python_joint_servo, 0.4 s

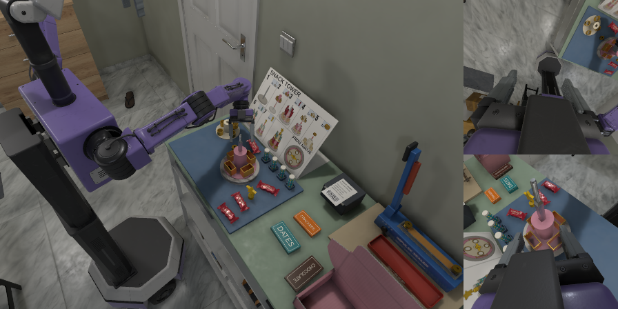R joints 100 5 35 46 64 142 -79, 543 -271 146, -51 -59 -62, -75 66 -1, 74. L joints 157 34 55 78 16 -144 93, 443 226 543, 0 0 -100, 0 -100 0, 94. Torso joints 789. Base. Camera -56 -882 1056, 43 48 -76, 74 -67 0
right.servo_j([1.743, 0.083, 0.608, 0.807, 1.108, 2.475, -1.375])
right.gripper.move(0.074)
left.servo_j([2.740, 0.598, 0.967, 1.360, 0.274, -2.515, 1.623])
left.gripper.move(0.094)
torso.move(0.789)
base.move(0.000, 0.000, 0.000)

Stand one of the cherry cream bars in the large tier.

right.servo_j([1.726, 0.197, 0.730, 0.678, 1.195, 2.469, -1.207])
right.gripper.move(0.068)
